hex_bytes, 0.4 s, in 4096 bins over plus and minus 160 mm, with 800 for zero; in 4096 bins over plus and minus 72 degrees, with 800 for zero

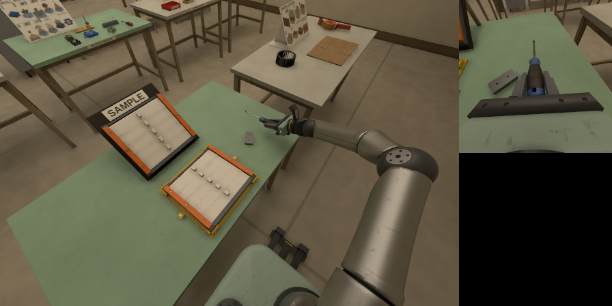R 199 642 655, -64 47 61, 70 0 72, 33. Base. Camera 712, 0 81 59, 100 0 0

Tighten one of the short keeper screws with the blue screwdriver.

8E669B787926724743CAC800800800
